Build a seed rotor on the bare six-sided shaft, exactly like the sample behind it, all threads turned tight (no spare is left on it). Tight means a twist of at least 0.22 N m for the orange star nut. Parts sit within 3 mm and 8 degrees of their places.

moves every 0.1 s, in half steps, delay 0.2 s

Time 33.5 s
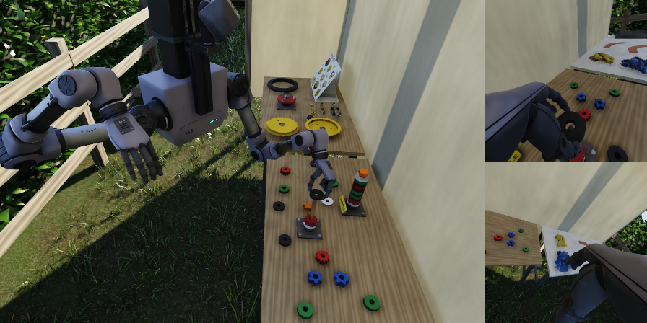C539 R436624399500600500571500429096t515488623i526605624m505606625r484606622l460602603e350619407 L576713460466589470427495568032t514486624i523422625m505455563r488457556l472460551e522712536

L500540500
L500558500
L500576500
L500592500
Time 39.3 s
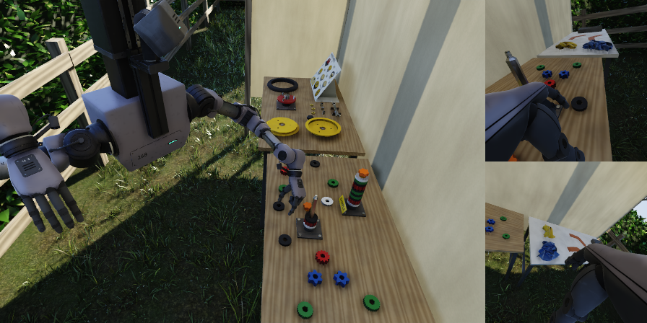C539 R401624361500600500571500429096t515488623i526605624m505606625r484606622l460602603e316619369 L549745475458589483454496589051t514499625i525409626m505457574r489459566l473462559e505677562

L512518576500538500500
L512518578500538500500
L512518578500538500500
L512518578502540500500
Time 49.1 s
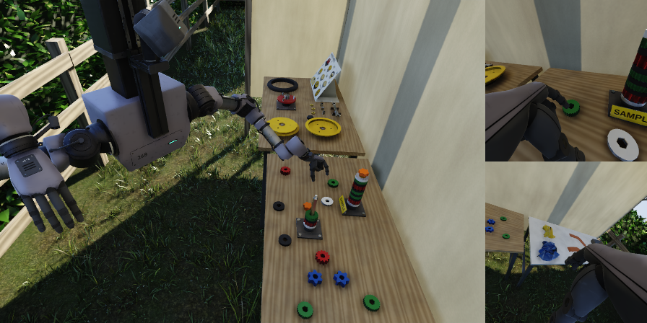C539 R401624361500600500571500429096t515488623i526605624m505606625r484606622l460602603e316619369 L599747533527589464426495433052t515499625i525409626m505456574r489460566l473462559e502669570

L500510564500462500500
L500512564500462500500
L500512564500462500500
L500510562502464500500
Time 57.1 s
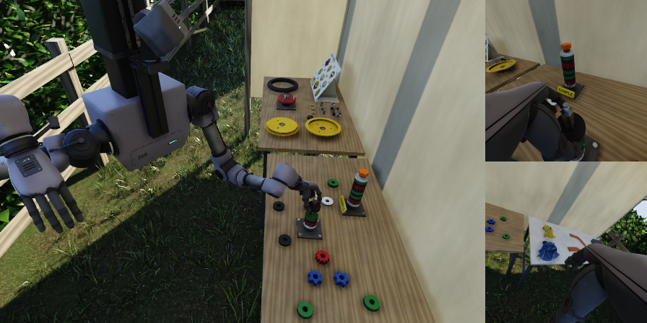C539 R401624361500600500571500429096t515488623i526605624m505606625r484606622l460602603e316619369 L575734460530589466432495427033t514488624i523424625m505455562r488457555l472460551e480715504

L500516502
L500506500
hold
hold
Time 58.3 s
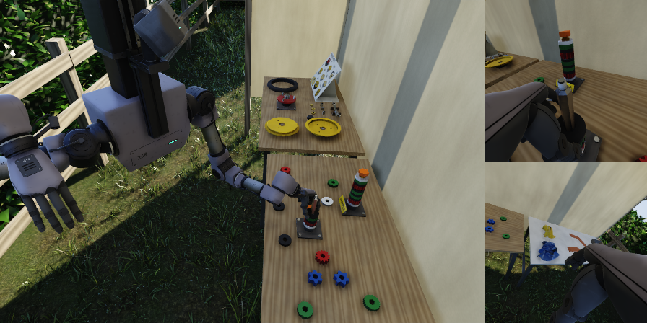C539 R401624361500600500571500429096t515488623i526605624m505606625r484606622l460602603e316619369 L575738461530589466432495427037t515490624i523422626m505455562r488457555l472460551e479716505

L506476550t500508500i501491500m500501505r500502505l500501504
L518484581500504500500t500510500i501489500m500502507r500503506
L531494595500506500500t501506500i501492500m500502508r500502507l500501504
L547506601t500501500m500500506r500501506l500501505
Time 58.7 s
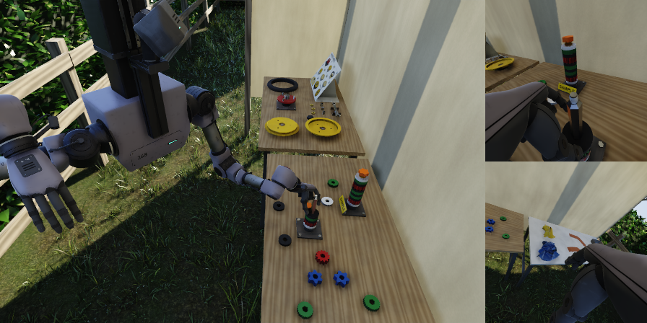C539 R401624361500600500571500429096t515488623i526605624m505606625r484606622l460602603e316619369 L577734470529589465431495428048t515498624i524413626m505456567r488459560l473461554e483714517

L557516596500504500500m500499504
L563526588500504500500m500499503l500501504
L567532586500504500500t500499500
L568536582500504500500
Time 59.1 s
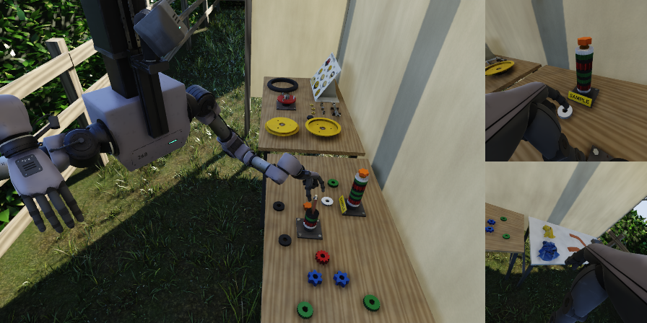C539 R402624361500600500571500429096t515488623i526605624m505606625r484606622l460602603e316619369 L588737490528589464428495431051t515499624i525409626m505456573r489460565l473462559e493701543

L568538580500504500500
L568540582502504500500
L566538584502504498500
L562536584500504498500
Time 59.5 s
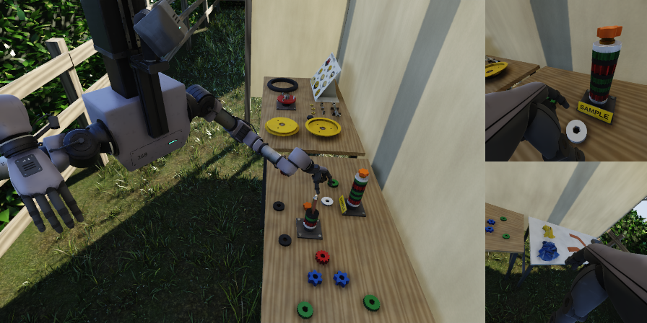C539 R401624361500600500571500429096t515488623i526605624m505606625r484606622l460602603e316619369 L601744506527589463426495433051t515499624i525409626m505456574r489460566l473462560e500692551

L559536586
L555534588502502498500
L546530579502502498500
L530522559500502500500
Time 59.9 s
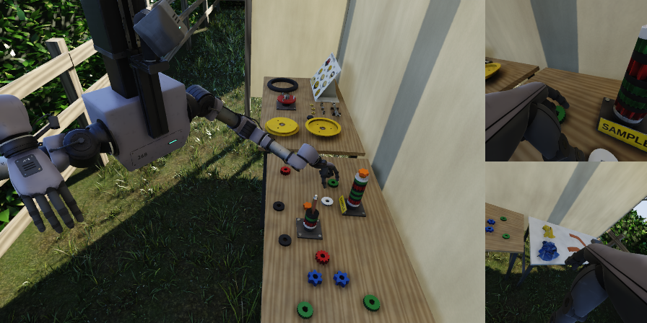C539 R401624361500600500571500429096t515488623i526605624m505606625r484606622l460602603e316619369 L614751524526589463425495435051t515499624i525409626m505456574r489460566l473462560e506689549

L519514537
L510508516502500500500
hold
hold
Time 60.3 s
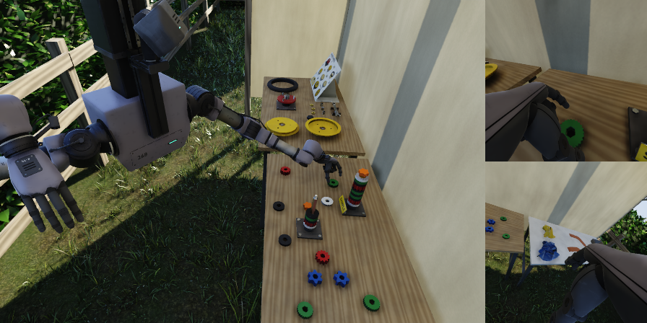C539 R402624361500600500571500429096t515488623i526605624m505606625r484606622l460602603e316619369 L620755536526589462424495436051t515499624i525409626m505456574r489460566l473462560e510688545

hold
hold
hold
hold
hold
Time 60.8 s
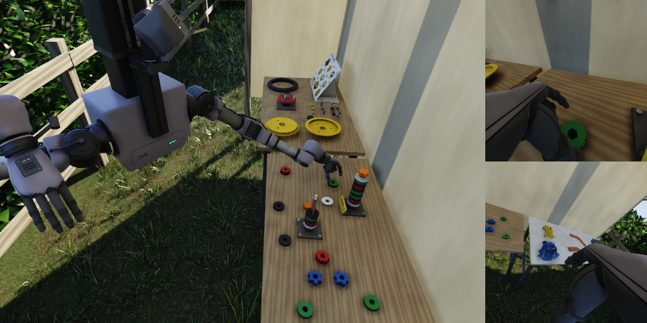C539 R401624361500600500571500429096t515488623i526605624m505606625r484606622l460602603e316619369 L620755535526589463424495436051t515499624i525409626m505456574r489460566l473462560e510689545

L500500498
hold
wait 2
L498514500t500497500i500503500
L498528500t500493500i499507500
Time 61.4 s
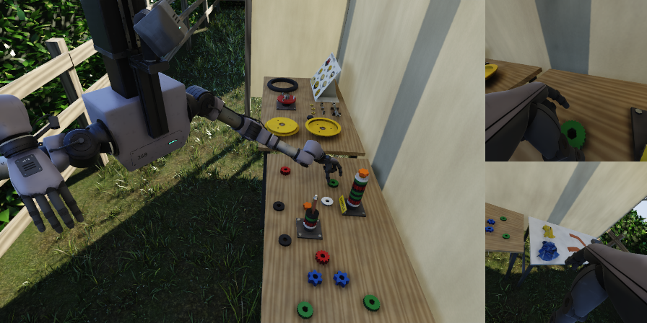C539 R401624361500600500571500429096t515488623i526605624m505606625r484606622l460602603e316619369 L620755535526589463424495436051t515499624i525409626m505456574r489460566l473462560e510689545

L498536498t500490500i499509500
L500536498t500489500i499510500
L500528500t500489500i499511500
L500518500t500490500i499511500
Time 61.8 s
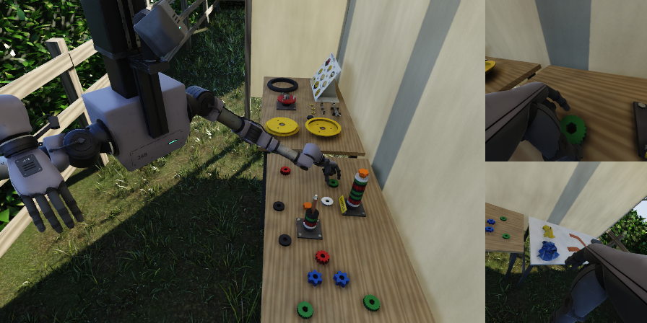C539 R401624361500600500571500429096t515488623i526605624m505606625r484606622l460602603e316619369 L620762535526589463424495436037t515489624i524418626m505456574r489460566l473462560e510692539

Lt500499500i500503500
Lt501492499i500508498m500500498r500499498l500500498
Lt501484498i499514497m500500497r500500497
L498502500t501482498i499516497m500500497r500500497l500500497
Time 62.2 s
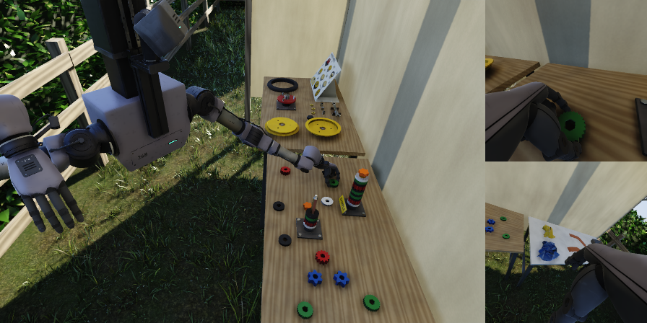C539 R402624361500600500571500429096t515488623i526605624m505606625r484606622l460602603e316619369 L620764535526589463424496436033t515487624i523422625m505456573r489460564l473462559e511692537

L498488500t501481497i499518497m500500497r500500497
L496472496500502500500m500500497r500500497l500500498
L493446480500506500500m500500497l500500498
L485430458500510500500i498519496m500500497r500499497l500500498
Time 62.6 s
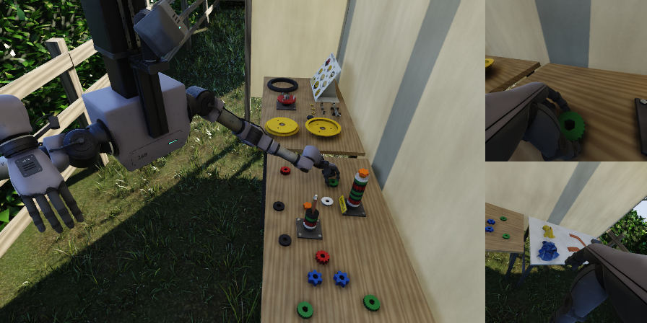C539 R401624361500600500571500429096t515488623i526605624m505606625r484606622l460602603e316619369 L619760534526589463423496436032t513486624i523422625m505456569r489460561l473462556e510692540

L474428435500512500500
L466434419500512500500t504482497m500500497r500499497l500499498
L461438413498512500500
L457438411498514502500m500500497r500499498l500499498
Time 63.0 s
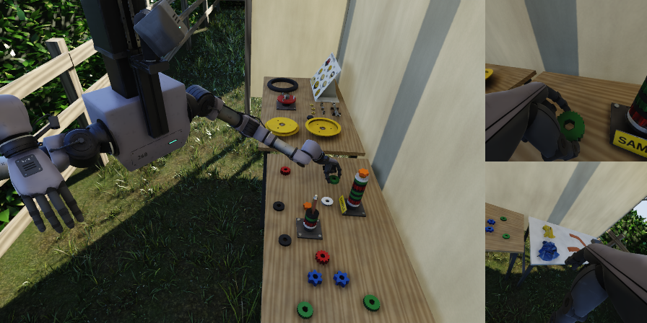C539 R401624361500600500571500429096t515488623i526605624m505606625r484606622l460602603e316619369 L615747523523589462419496442032t513486624i523422625m505456566r488459558l473462554e506686552

L455438415500514502500
L455436415500514500500
L452436419498512500500m500499499r500499500l500499499
L448432418498514502500
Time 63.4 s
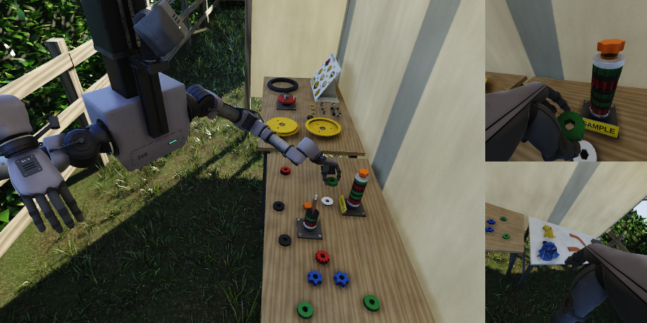C539 R401624361500600500571500429096t515488623i526605624m505606625r484606622l460602603e316619369 L605734505520589460414496449032t514486624i523422625m505456564r488458556l473461552e506682557

L446430422500514502500
L444430424500514500500
L442432424500514500500
L442436424500514502500
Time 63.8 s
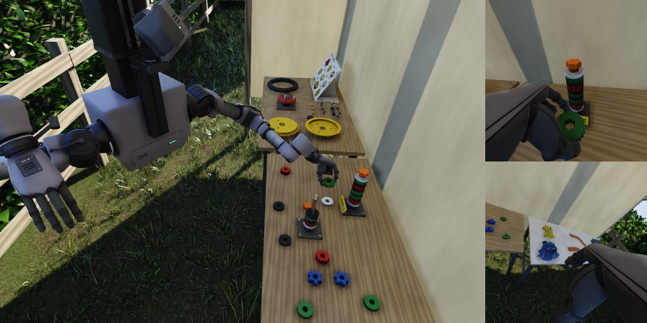C539 R401624361500600500571500429096t515488623i526605624m505606625r484606622l460602603e316619369 L592718486516589458409496458032t514486624i523422625m505455563r488457556l472460551e507678559

L440442420498514502500
L442454418498514500500
L448474418500512500500
L458492425500510500500
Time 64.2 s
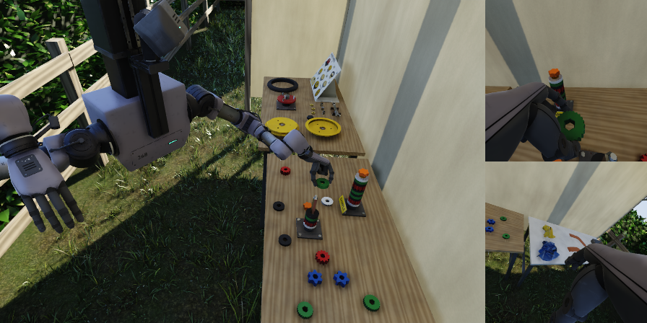C539 R402624361500600500571500429096t515488623i526605624m505606625r484606622l460602603e316618369 L581708472512589456406496466032t514486624i523422625m505455563r488457556l472460551e505690549

L474508449500508502500
L489516478
L498512496500502500500
L500504498
